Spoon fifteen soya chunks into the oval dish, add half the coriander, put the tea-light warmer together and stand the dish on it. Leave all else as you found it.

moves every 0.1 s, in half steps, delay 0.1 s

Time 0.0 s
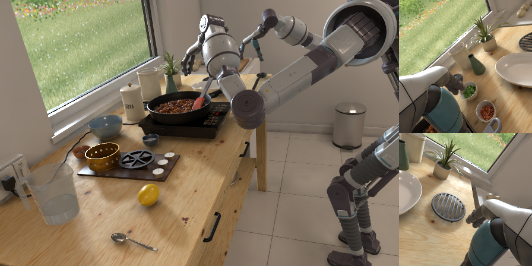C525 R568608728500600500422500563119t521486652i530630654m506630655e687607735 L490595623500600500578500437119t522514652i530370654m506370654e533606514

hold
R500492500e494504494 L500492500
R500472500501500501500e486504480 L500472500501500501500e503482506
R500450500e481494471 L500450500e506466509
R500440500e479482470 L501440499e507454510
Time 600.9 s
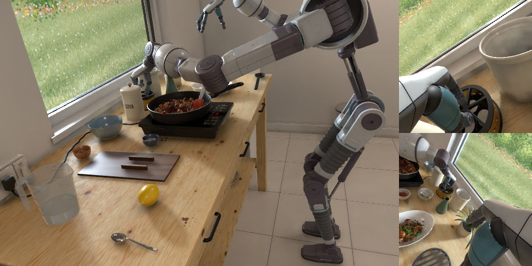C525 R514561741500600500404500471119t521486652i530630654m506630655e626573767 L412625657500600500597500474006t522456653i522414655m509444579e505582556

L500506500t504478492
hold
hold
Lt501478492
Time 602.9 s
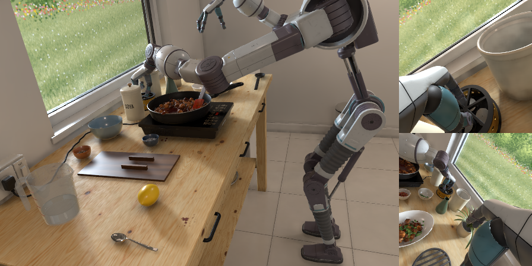C525 R514561741500600500404500471119t521486652i530630654m506630655e626573767 L412626657500600500597500474006t521456653i522414655m509444579e506582556

hold
hold
hold
L501502499t502486496i502515497
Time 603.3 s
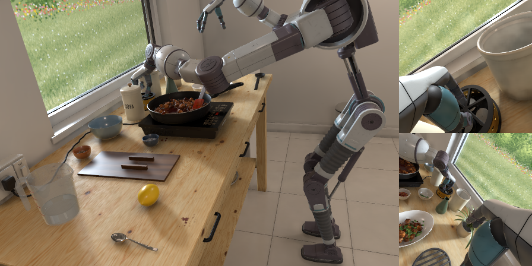C525 R514561741500600500404500471119t521486652i530630654m506630655e626573767 L412626657500600500597500474006t521456653i522414655m509444579e506582556

Lt500497499i500504499
L500502500t500501500i500499500
L500496500
L500480500t500500499i500499500
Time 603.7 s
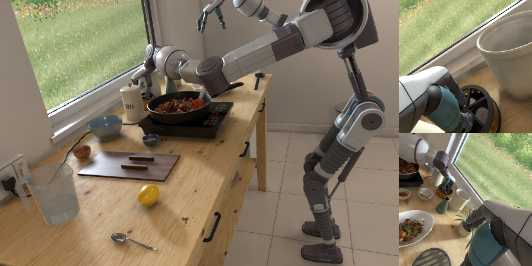C525 R514561741500600500404500471119t521486652i530630654m506630655e626573767 L412627657500600500597500474009t521458653i522413655m509444579e506582556

L500462500t500500499i500499500e490478496
L500444500t500503500i499497500
L501440499t500512501i499493500m500501506
L500446500t500517501i499491500m500502509
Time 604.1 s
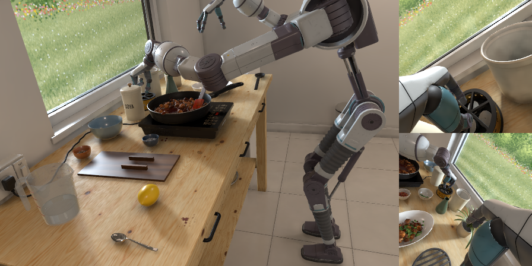C525 R514561741500600500404500471119t521486652i530630654m506630655e626573767 L413618657500600500597500474012t521460653i522410655m509444579e504578555

L500462500i500494500m500501511
L499480501t500508500i500498500
L499490501i500501500m500499505
Li500502500
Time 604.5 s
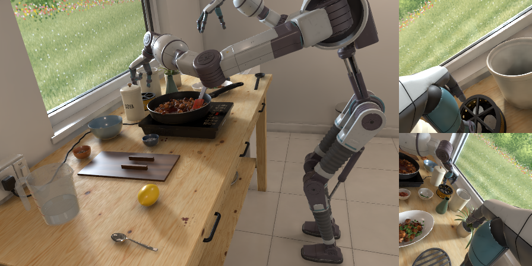C525 R514561741500600500404500471119t521486652i530630654m506630655e626573767 L412611657500600500597500474030t521475653i521403655m509446590e503575556

Lt500501500i500503500
Li500503500
Li500503500
hold
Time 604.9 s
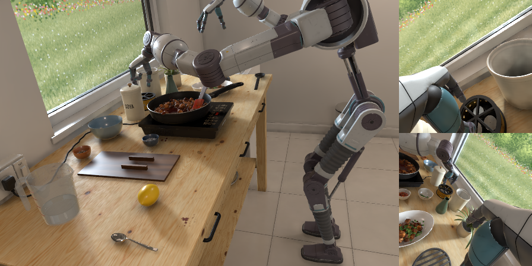C525 R514561741500600500404500471119t521486652i530630654m506630655e626573767 L413611657500600500597500474030t521476653i521406655m509445592e503575556

hold
hold
hold
hold
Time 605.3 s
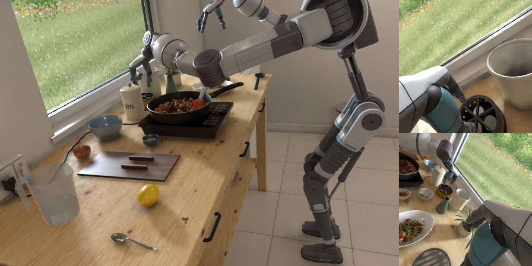C525 R514561741500600500404500471119t521486652i530630654m506630655e626573767 L413611657500600500597500474029t521476653i522408655m509445592e503575556

hold
hold
hold
hold
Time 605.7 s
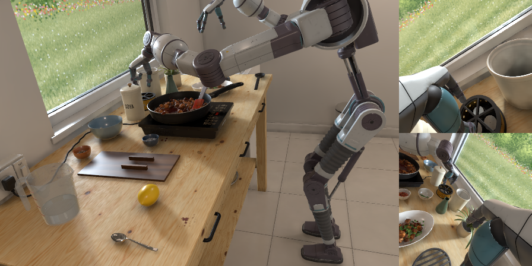C525 R514561741500600500404500471119t521486652i530630654m506630655e626573767 L413611657500600500597500474029t521476653i522408655m509445592e503575556

hold
hold
hold
hold
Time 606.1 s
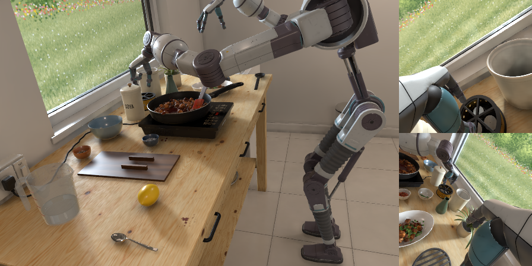C525 R514561741500600500404500471119t521486652i530630654m506630655e626573767 L413611657500600500597500474029t521476653i522408655m509445592e503575556

hold
hold
hold
hold
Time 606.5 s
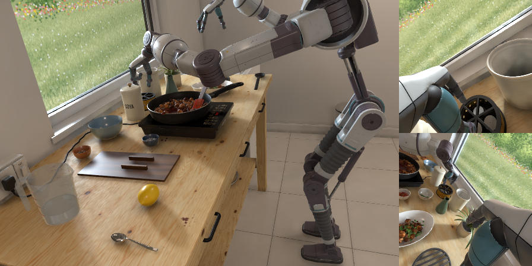C525 R514561741500600500404500471119t521486652i530630654m506630655e626573767 L413611657500600500597500474029t521476653i522408655m509445592e503575556

hold
hold
hold
hold
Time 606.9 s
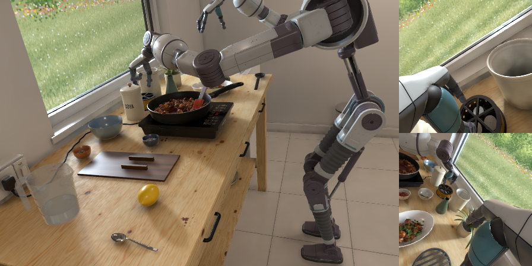C525 R514561741500600500404500471119t521486652i530630654m506630655e626573767 L413611657500600500597500474029t521476653i522408655m509445592e503575556

hold
hold
hold
hold
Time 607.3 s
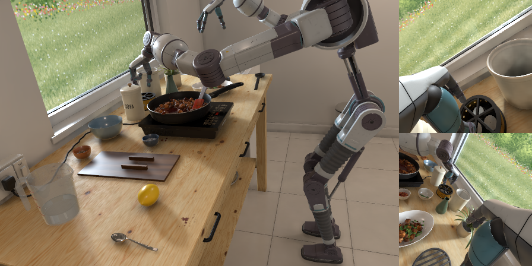C525 R514561741500600500404500471119t521486652i530630654m506630655e626573767 L413611657500600500597500474029t521476653i522408655m509445592e503575556

hold
hold
hold
hold
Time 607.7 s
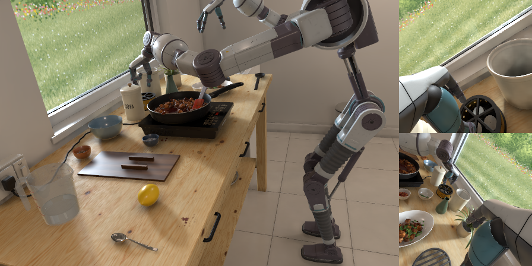C525 R514561741500600500404500471119t521486652i530630654m506630655e626573767 L413611657500600500597500474029t521476653i522408655m509445592e503575556

hold
hold
hold
hold
